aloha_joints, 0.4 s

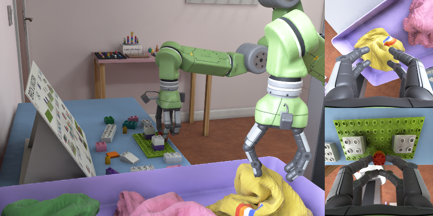R joints 10 -28 81 47 137 124 -129, 460 -261 39, 0 1 -100, -23 -97 0, 24, tips 18 -19 146, 18 21 146, -18 5 141, -18 -5 141. L joints 6 -3 78 38 121 147 -110, 539 245 150, 0 0 -100, 71 -71 0, 42, tips 18 29 147, 18 -29 147, -18 -29 147, -18 29 147. Torso joints 631. Base. Camera 1063 673 460, -50 -81 -29, -85 52 3
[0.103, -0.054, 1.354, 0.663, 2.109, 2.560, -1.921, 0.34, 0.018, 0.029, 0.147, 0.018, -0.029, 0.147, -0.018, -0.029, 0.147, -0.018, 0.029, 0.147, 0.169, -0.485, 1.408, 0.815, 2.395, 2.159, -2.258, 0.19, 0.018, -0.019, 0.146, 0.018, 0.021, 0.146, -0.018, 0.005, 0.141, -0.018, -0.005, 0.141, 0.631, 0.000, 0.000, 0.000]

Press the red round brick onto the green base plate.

[0.103, -0.054, 1.355, 0.663, 2.109, 2.560, -1.921, 0.33, 0.018, 0.030, 0.147, 0.018, -0.029, 0.147, -0.018, -0.029, 0.147, -0.018, 0.029, 0.147, 0.169, -0.473, 1.385, 0.813, 2.407, 2.138, -2.246, 0.08, 0.018, 0.011, 0.130, 0.018, -0.021, 0.122, -0.018, -0.019, 0.126, -0.018, 0.019, 0.126, 0.631, 0.000, 0.000, 0.000]
